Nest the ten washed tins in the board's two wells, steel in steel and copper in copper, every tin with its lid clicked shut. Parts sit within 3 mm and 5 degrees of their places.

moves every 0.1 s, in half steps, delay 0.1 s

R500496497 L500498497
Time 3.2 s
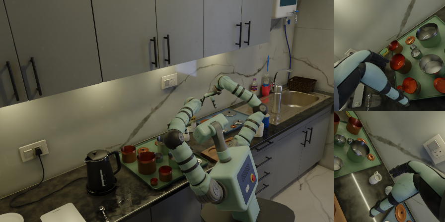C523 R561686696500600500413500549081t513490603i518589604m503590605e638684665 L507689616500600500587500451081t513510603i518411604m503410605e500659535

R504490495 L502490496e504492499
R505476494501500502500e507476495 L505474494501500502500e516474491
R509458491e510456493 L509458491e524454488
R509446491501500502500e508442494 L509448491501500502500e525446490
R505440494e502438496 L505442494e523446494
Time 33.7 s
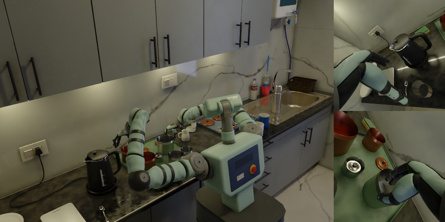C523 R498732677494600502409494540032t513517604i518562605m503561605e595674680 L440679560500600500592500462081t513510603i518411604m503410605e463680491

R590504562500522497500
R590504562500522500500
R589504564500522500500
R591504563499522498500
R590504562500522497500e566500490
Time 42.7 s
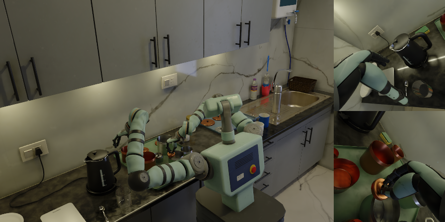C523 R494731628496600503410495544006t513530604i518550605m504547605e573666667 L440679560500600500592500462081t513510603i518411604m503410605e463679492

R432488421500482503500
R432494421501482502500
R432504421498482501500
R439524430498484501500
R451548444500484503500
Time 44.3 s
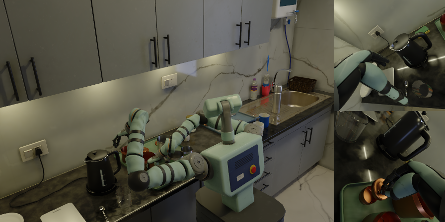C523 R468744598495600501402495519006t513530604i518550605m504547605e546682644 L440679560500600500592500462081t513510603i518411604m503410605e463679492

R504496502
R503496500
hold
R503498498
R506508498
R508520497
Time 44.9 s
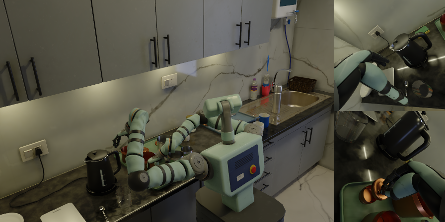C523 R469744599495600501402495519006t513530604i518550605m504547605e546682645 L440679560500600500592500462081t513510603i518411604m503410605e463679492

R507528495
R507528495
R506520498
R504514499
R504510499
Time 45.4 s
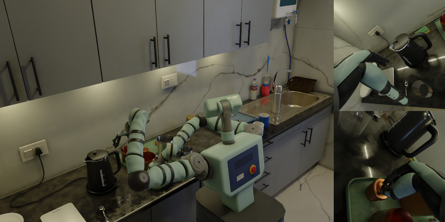C523 R470752598495600501402495519006t513530604i518550605m504547605e545686645 L440679560500600500592500462081t513510603i518411604m503410605e463679492

R503508500
R503508500
R503510500
R503510500e498504497
R503512500
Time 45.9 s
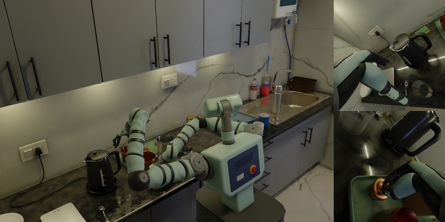C523 R470754598495600501402494519005t513530604i518550605m504547605e545689645 L440679560500600500592500462081t513510603i518411604m503410605e463679492

R502512499
hold
hold
R503502500
R503492500
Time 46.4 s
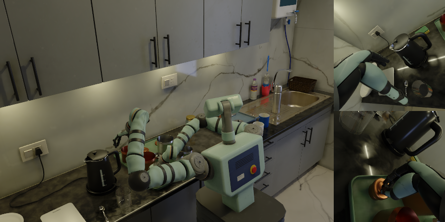C523 R470755598495600501402495519005t513531604i518550605m504547605e545688644 L440679560500600500592500462081t513510603i518411604m503410605e463679492

R502474499500498500500
R503454500500496500500
R507430500500490500500
R510410500498486501500
R519402509500484500500
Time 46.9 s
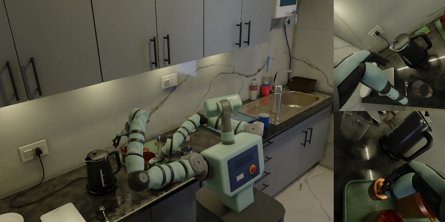C523 R470743598495600501401495513006t513531604i518550605m504547605e546683646 L440679560500600500592500462081t513510603i518411604m503410605e463679492

R531404517500482500500
R553422531500480500500
R573444542500480500500
R586468550499482498500
R593488552499482498500
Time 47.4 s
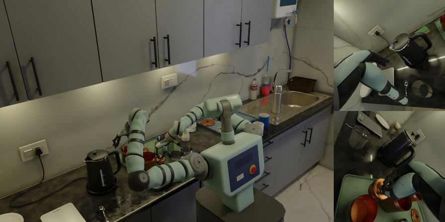C523 R483723606494600500400494496006t513531604i518550605m504547605e559672658 L440679560500600500592500462081t513510603i518411604m503410605e463679492

R593500552500482497500
R593508552500482497500
R592518551500480497500
R588528548500480497500
R573546542499482498500
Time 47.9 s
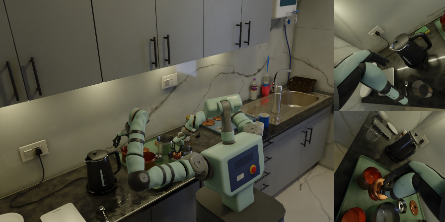C523 R508725620494600499403494478006t513531604i518550605m504547605e584675676 L440679560500600500592500462081t513510603i518411604m503410605e463680492

R555560533499484498500
R533556519500488497500
R516542506500492497500
R507522500
hold
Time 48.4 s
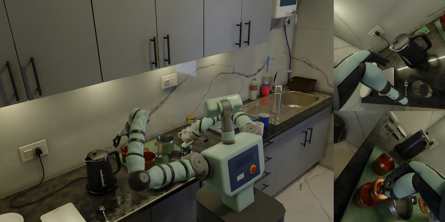C523 R518739627495600498406495466006t513531604i518550605m504547605e597687683 L440679560500600500592500462081t513510603i518411604m503410605e463680492

hold
hold
R502504499
R502514499
R503526500
R504536499
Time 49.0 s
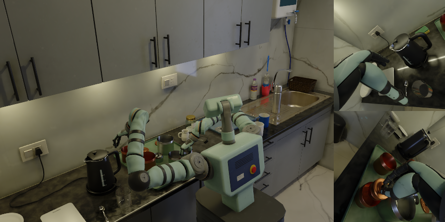C523 R518741626495600498406495467006t513531604i518550605m504547605e597689683 L440679560500600500592500462081t513510603i518411604m503410605e463680492

R504540499
R503536500
R503528500
R503522498e498514501
R503516498
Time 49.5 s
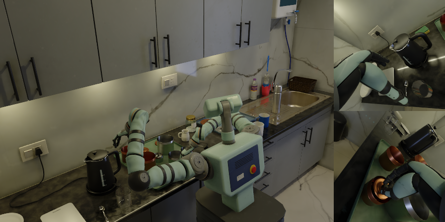C523 R518751627495600498406495466006t513531604i518550605m504547605e596697684 L440679560500600500592500462081t513510603i518411604m503410605e463680492

R502508499
R503502500
hold
Rt501511496i500493498m500496498
hold
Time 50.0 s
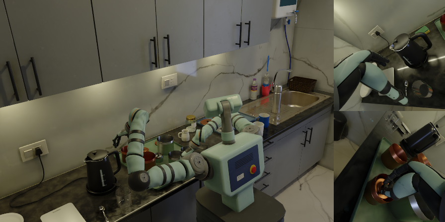C523 R518754627495600498406495467006t513531604i518550605m504547605e596699684 L440679560500600500592500462081t513510603i518411604m503410605e463680492

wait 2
R503498498t500508497i499494498m500497499
R502500496
hold
Rt501510497
Rt501511496i500493497
Rt501512496i499492497m500496498
Rt501510497i499494498m500497499
R503498500t500503499i500498500m500499500
R503496500t500499500i500501500m500501500
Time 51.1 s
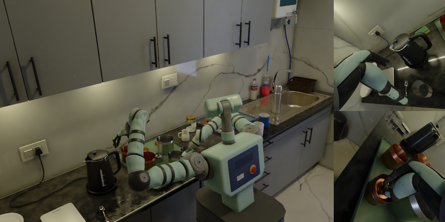C523 R518754626495600498406495467006t512530604i518551605m503547606e596699684 L440679560500600500592500462081t513510603i518411604m503410605e463680492

Rt500498500i500501500m500502500
Rt500498500i500502500m500502500
R503496498t500498500i500503500m500503500
R503492498t500495500i500506500m500507500
R503488500t500490500i500510500m500512500
R503484500i500507500
R502476499m501507500
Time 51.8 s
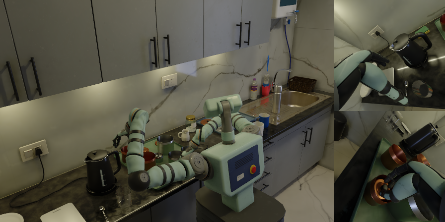C523 R518753626495600498406495467020t512524604i518558605m503555606e596698684 L440679560500600500592500462081t513510603i518411604m503410605e463680492

R502470499
R503468500
R504470499
R504480499
hold
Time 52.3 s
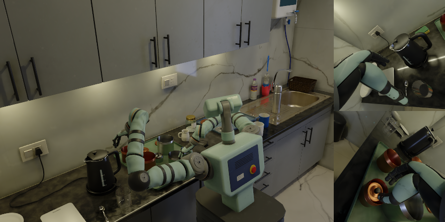C523 R518745626495600498406495467031t512518604i518561605m504562606e597692684 L440679560500600500592500462081t513510603i518411604m503410605e463680492

hold
R502498499
R502496499
R500482503
R497466510500504500500
R487456531500512500500
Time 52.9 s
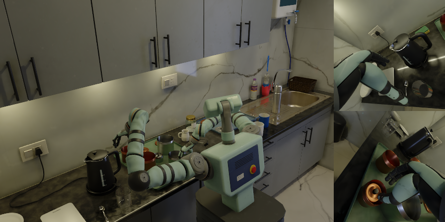C523 R517743627495600498406495467031t512518604i518561605m504562606e597690684 L440679560500600500592500462081t513510603i518411604m503410605e463680492

R476452553500520500500
R468460569500524500500
R466474573501522502500
R474486560501518502500
R483492541501512502500
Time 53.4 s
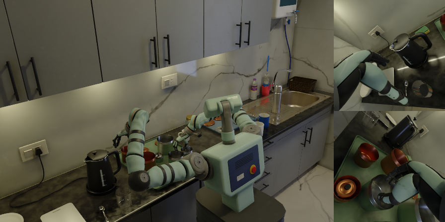C523 R510734641495600499402495483031t512518604i518561605m504562606e599684683 L440679560500600500592500462081t513510603i518411604m503410605e463680492

R492496520501506502500
hold
hold
hold
B501500500
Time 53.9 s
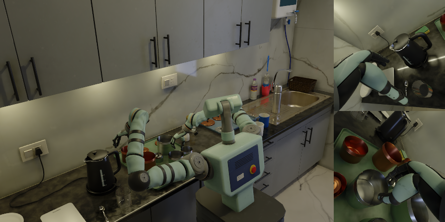C523 R507733647495600499401494489031t512518604i518561605m504562606e599684683 L440679560500600500592500462081t513510603i518411604m503410605e463680492

B507496500
B516490500
B520488500
B515491500
hold
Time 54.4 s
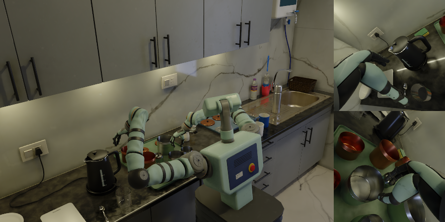C523 R506733653494600500401494489031t512518604i518561605m504562606e598684690 L439679567500600500592500462081t513510603i518411604m503410605e462679498

hold
hold
hold
hold
hold
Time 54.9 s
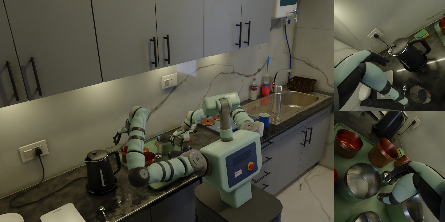C523 R506732654494600500401494489031t512518604i518561605m504562606e598684691 L440679567500600501592501462081t513510603i518411604m503410605e462680500

hold
hold
hold
hold
R497490510
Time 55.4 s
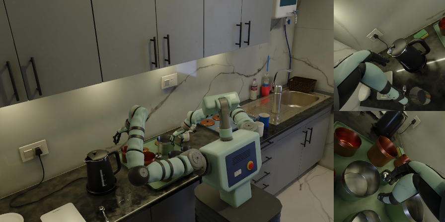C523 R506733655494600500401494489031t512518604i518561605m504562606e598684691 L439679569500600500592500462081t513510603i518411604m503410605e462680500

R490484527500504500500
R480484548500512500500
R470486565500518500500
R464488577500522500500
R459492585501524502500
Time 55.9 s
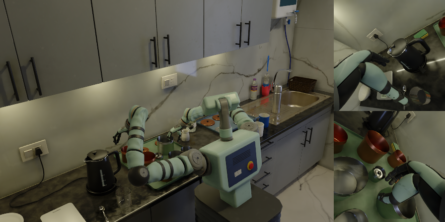C523 R501730665495600500400495497031t512518604i518561605m504562606e596683691 L439679569500600500592500462081t513510603i518411604m503410605e462680500

R459494588501526502500
R459496588501526502500
R457496589501528502500
R457498589503528500500
R459502588503526500500
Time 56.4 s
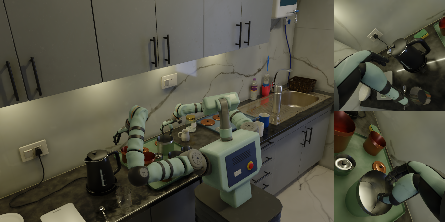C523 R488729689495600500402495521031t512518604i518561605m504562606e587686689 L439679569500600500592500462081t513510603i518411604m503410605e462680500

R460508586501526502500
R461526581502526503500
R467546572504526502500
R478562552504526502500
R486570532503524500500
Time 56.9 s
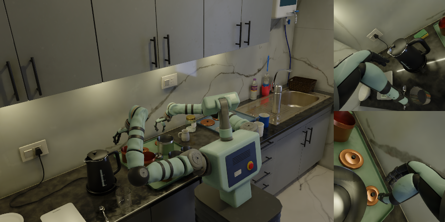C523 R477735712496600501410496544031t512518604i518561605m504562606e572692683 L439679569500600500592500462081t513510603i518411604m503410605e462680500

R493558515503518500500e472526481
R501540504503512500500
R503518500
R503504498
R503498498501500502500
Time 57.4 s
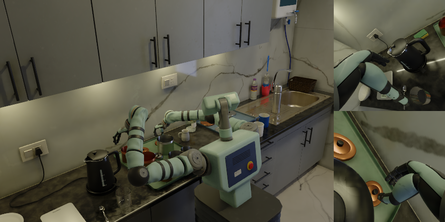C523 R474749717496600503417495556031t512518604i518561605m504562606e566699679 L439679569500600500592500462081t513510603i518411604m503410605e462680500

hold
hold
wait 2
R506496498
hold
hold
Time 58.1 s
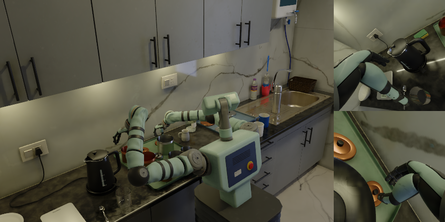C523 R474749717496600503417495556031t512518604i518561605m504562606e566699680 L439679569500600500592500462081t513510603i518411604m503410605e462680500

hold
R504508499t500505500i500495500m500494500
R504522499
R504530499i500495500m500494500
R504532499t500504500i500494500m500494500
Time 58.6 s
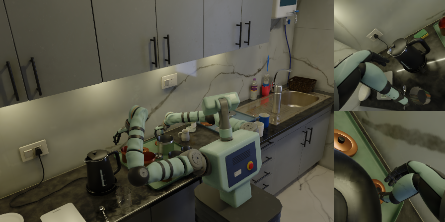C523 R475753717496600503417495556023t512522604i518557605m504557606e566700680 L439679569500600500592500462081t513510603i518411604m503410605e462680500

R503524498t500503500i500495500m500494500
R503514498t500503501i500494500m500494500
R504508499t500503501i500494500m500494500
R504504499t500504500i500494500m500494500
Rt500506500i500494500m500494500
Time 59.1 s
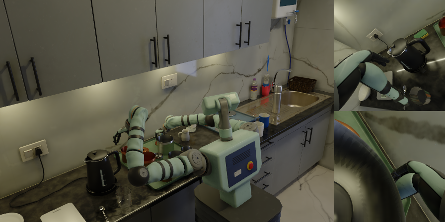C523 R475759717496600503417495556011t513526605i518550606m504549606e566704679 L439679569500600500592500462081t513510603i518411604m503410605e462680500

R503498498t500502499i500498499m500498499
Rt501507498i499496498m500498498
Rt501512496i499493497m500497498
Rt502516494i499491496m500495497
Rt502515495
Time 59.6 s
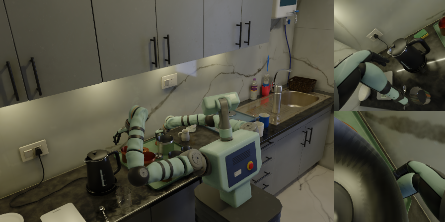C523 R475759717496600503417495556007t512528605i518548605m504547605e565704679 L439679569500600500592500462081t513510603i518411604m503410605e462680500

R504494499i500490496
R504482499
R503464498500498500500
R503440498500490500500
R506420498500484500500
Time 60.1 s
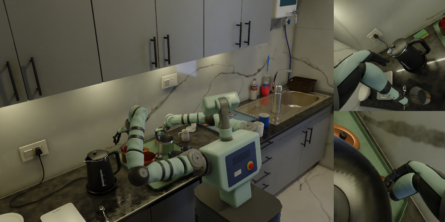C523 R475754717496600503416495555005t513529604i519547605m503546605e566702679 L439679569500600500592500462081t513510603i518411604m503410605e462680500

R505406494498480501500
R508402487498478501500
R514406471500478500500e519454509
R521416453500478500500e529452514
R527436434500478500500
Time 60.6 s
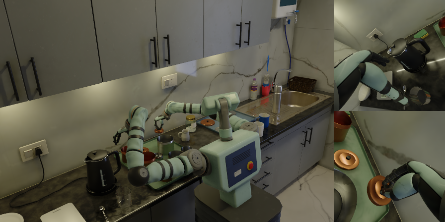C523 R476730712495600503407494537005t513529604i519547605m503546605e570692682 L439679569500600500592500462081t513510603i518411604m503410605e462680500

R532456417497478500500
R535476407497476500500
R535492404499476498500
R535500404499478498500
R535502404497478500500
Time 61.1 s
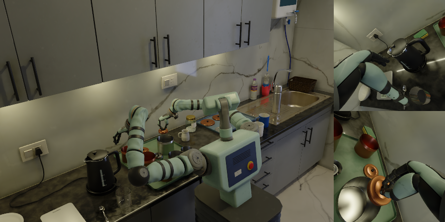C523 R485722689494600502401494516005t513529604i519547605m503546605e583684687 L439679569500600500592500462081t513510603i518411604m503410605e462680500

R535502404497478500500e521490505
R535504404497478500500e514490502
R533512411497478500500e510500503
R530518421497480500500
R521522443498484497500
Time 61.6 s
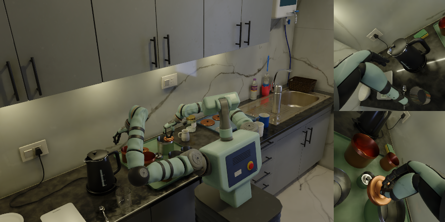C523 R493724664494600501400494496005t513529604i519547605m503546605e589682689 L439679568500600500592500462081t513510603i518411604m503410605e462680500

R513524469498490497500
R508516487
R504504495498498501500
R503498498
hold
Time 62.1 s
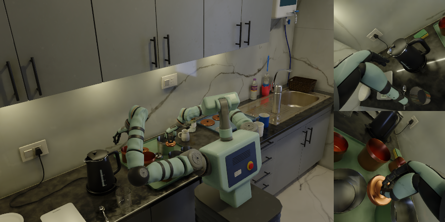C523 R496728658495600499401495489005t513529604i519547605m503546605e589684689 L439679569500600500592500462081t513510603i518411604m503410605e462680500

B499500500
B491497500
B477493500
B465491500
B461490500
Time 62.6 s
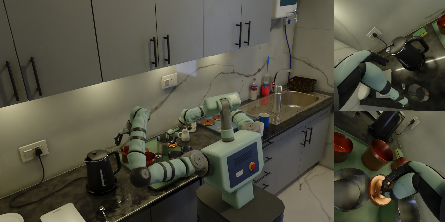C523 R500729654495600499401495489005t513529604i519547605m503546605e594684686 L443680566500600500592499462081t513510603i518411604m503410605e466680497

B467491500
B481495500
Ri498489496m500496499
hold
hold
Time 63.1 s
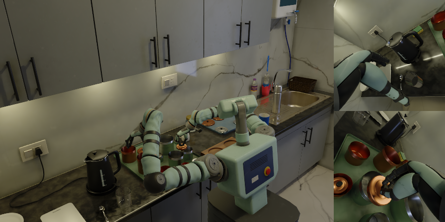C523 R511728646494600499401494489005t513529604i519547605m503546605e604684678 L455679557500600500592500462081t513510603i518411604m503410605e477679488

hold
hold
hold
hold
hold
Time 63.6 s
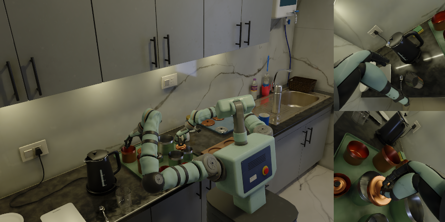C523 R511728645494600499401494489005t513529604i518547605m503546605e605684678 L455679556499600500592501462081t513510603i518411604m503410605e477680488

hold
R503498498
R510498486
R514502471500498500500
R519510450500494500500
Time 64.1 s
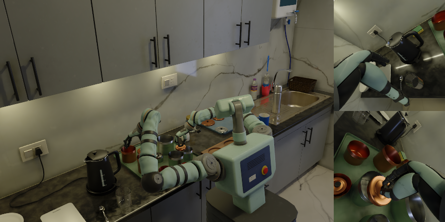C523 R511729644495600499401494489005t513529604i518547605m503546605e604684678 L454679557500600500592500462081t513510603i518411604m503410605e477680488

R523520435500488500500
R523528432500486500500
R522532438500488500500
R516532457500490500500
R511526478500492500500
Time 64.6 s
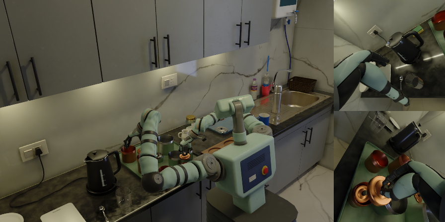C523 R517736628495600499402495479005t513529604i518547605m503546605e601686677 L454679557500600500592500462081t513510603i518411604m503410605e477680488

R507514493
hold
R503498498
hold
R502498499
R503508500
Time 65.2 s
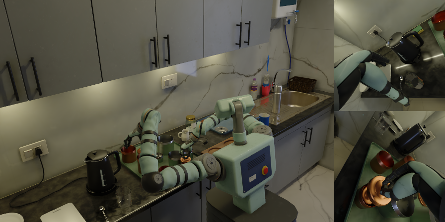C523 R517740626495600499403495476005t513529604i518547605m503546605e600689678 L454679557500600500592500462081t513510603i518411604m503410605e477680489

R503520500
R503526500
R503528500
R502522499
R503514498
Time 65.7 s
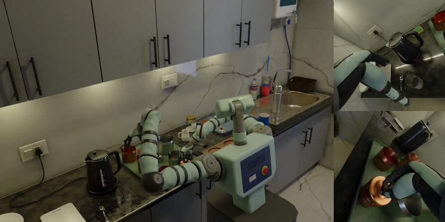C523 R517746626495600499403495476005t513529604i518547605m503546605e600693678 L454679557500600500592500462081t513510603i518411604m503410605e477680489

R504510499
R503510500
R503510500
R502508499
R502508499
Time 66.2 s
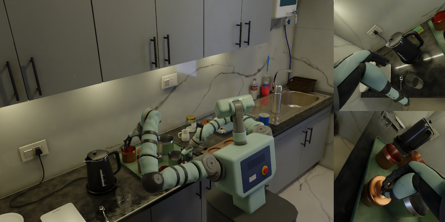C523 R517750626495600499403495476005t513529604i518547605m503545605e600697678 L454679557500600500592500462081t513510603i518411604m503410605e477680489

R503514500
hold
Ri499491497m501496498
hold
hold
